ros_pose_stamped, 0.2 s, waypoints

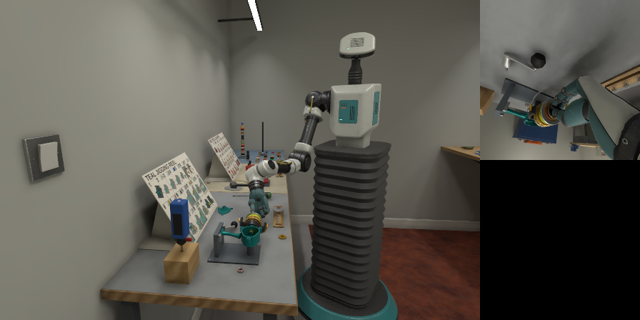R 660 -150 867, 85 52 -4, -14 15 -98, 3, tips 16 37 124, 24 53 126, 6 55 125, -10 42 56, -22 42 51. Base. Camera 1449 421 1300, -76 -61 -21, -62 78 -2
pose: {position: {x: 0.6600, y: -0.1495, z: 0.8674}, orientation: {x: -0.590, y: 0.416, z: -0.275, w: 0.635}}
gripper: {position: 0.0026}
thumb: {thumb_x: 0.0155, thumb_y: 0.0367, thumb_z: 0.1242}
index: {index_x: 0.0244, index_y: 0.0533, index_z: 0.1256}
middle: {middle_x: 0.0065, middle_y: 0.0552, middle_z: 0.1253}
ring: {ring_x: -0.0100, ring_y: 0.0424, ring_z: 0.0561}
little: {little_x: -0.0218, little_y: 0.0416, little_z: 0.0511}
base: {forward: 0.0000, left: 0.0000, turn_left: 0.000}

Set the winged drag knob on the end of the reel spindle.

pose: {position: {x: 0.6610, y: -0.1486, z: 0.8668}, orientation: {x: -0.562, y: 0.451, z: -0.232, w: 0.653}}
gripper: {position: 0.0001}
thumb: {thumb_x: 0.0163, thumb_y: 0.0480, thumb_z: 0.1207}
index: {index_x: 0.0221, index_y: 0.0465, index_z: 0.1227}
middle: {middle_x: 0.0062, middle_y: 0.0502, middle_z: 0.1233}
ring: {ring_x: -0.0103, ring_y: 0.0418, ring_z: 0.0562}
little: {little_x: -0.0215, little_y: 0.0416, little_z: 0.0510}
